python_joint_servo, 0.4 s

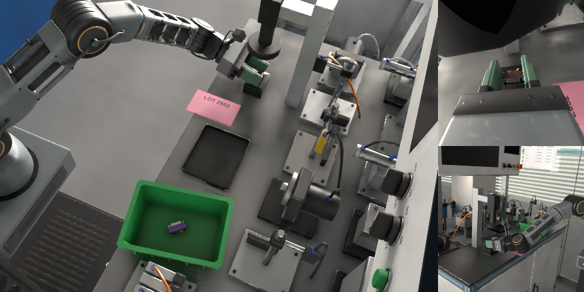R joints 30 56 72 86 -57 124, 551 -461 930, -1 -96 -28, -100 1 1, 38. Torso joints 447. Camera -205 -614 1769, 51 16 -85, 39 -92 6
arm.servo_j([0.518, 0.972, 1.254, 1.494, -1.002, 2.166])
arm.gripper.move(0.038)
torso.move(0.447)

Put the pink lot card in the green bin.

arm.servo_j([0.518, 0.973, 1.255, 1.495, -1.001, 2.164])
arm.gripper.move(0.052)
